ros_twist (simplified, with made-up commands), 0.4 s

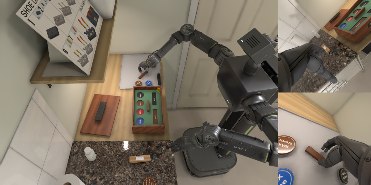R 562 -416 43, 0 0 -100, 69 -73 0, 30, tips 12 18 105, 20 61 105, 6 61 105, -9 34 55, -19 34 49. L 468 284 191, 0 0 -100, -97 25 0, 81, tips 13 10 103, 18 -89 104, 3 -90 105, -11 -90 102, -24 -88 86. Base. Camera 705 624 1088, -6 -62 -78, -99 14 -3

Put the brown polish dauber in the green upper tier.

right_twist: {linear: {x: -0.001, y: -0.001, z: -0.032}, angular: {x: 0.00, y: 0.00, z: 0.00}}
right_gripper: {position: 0.031}
right_thumb: {thumb_x: 0.000, thumb_y: 0.000, thumb_z: 0.000}
right_index: {index_x: 0.000, index_y: 0.000, index_z: 0.000}
right_middle: {middle_x: 0.000, middle_y: 0.000, middle_z: 0.000}
right_ring: {ring_x: 0.000, ring_y: 0.000, ring_z: 0.000}
right_little: {little_x: 0.000, little_y: 0.000, little_z: 0.000}
left_twist: {linear: {x: 0.000, y: 0.000, z: 0.000}, angular: {x: 0.00, y: 0.00, z: 0.00}}
left_gripper: {position: 0.081}
left_thumb: {thumb_x: 0.000, thumb_y: 0.000, thumb_z: 0.000}
left_index: {index_x: 0.000, index_y: 0.000, index_z: 0.000}
left_middle: {middle_x: 0.000, middle_y: 0.000, middle_z: 0.000}
left_ring: {ring_x: 0.000, ring_y: 0.000, ring_z: 0.000}
left_little: {little_x: 0.000, little_y: 0.000, little_z: 0.000}
cmd_vel: {linear: {x: 0.000, y: 0.000}, angular: {z: 0.000}}
